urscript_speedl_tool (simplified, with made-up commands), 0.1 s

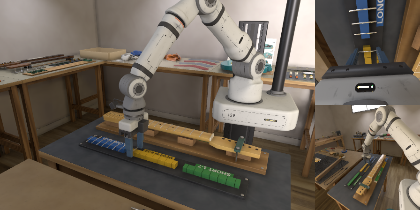R -77 425 706, 0 100 0, 47 0 88, 54. Base. Camera 456, 0 35 94, 100 0 0

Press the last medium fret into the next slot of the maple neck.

speedl(in_tool([0.065, 0.078, -0.120, 0.00, 0.00, 0.00]), a=5)
rq_move(153)
set_base([0.000, 0.000, 0.00])
